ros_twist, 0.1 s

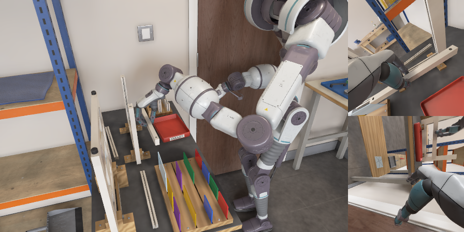R 299 -269 -19, 37 -63 -69, 86 52 -1, 119, tips 21 -14 152, 30 130 154, 6 130 154. L 653 74 118, 0 0 -100, -99 -13 0, 13, tips 21 -44 155, 31 -78 156, 4 -77 156. Base. Camera 643 1110 774, -9 -85 -53, -99 13 -4

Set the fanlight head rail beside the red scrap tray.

right_twist: {linear: {x: 0.000, y: 0.000, z: 0.000}, angular: {x: 0.00, y: 0.00, z: 0.00}}
right_gripper: {position: 0.119}
right_thumb: {thumb_x: 0.000, thumb_y: 0.000, thumb_z: 0.000}
right_index: {index_x: 0.000, index_y: 0.000, index_z: 0.000}
right_middle: {middle_x: 0.000, middle_y: 0.000, middle_z: 0.000}
left_twist: {linear: {x: -0.015, y: 0.006, z: -0.158}, angular: {x: 0.00, y: 0.00, z: 0.00}}
left_gripper: {position: 0.000}
left_thumb: {thumb_x: 0.000, thumb_y: 0.000, thumb_z: 0.000}
left_index: {index_x: 0.000, index_y: 0.000, index_z: 0.000}
left_middle: {middle_x: 0.000, middle_y: 0.000, middle_z: 0.000}
cmd_vel: {linear: {x: 0.000, y: 0.000}, angular: {z: 0.00}}
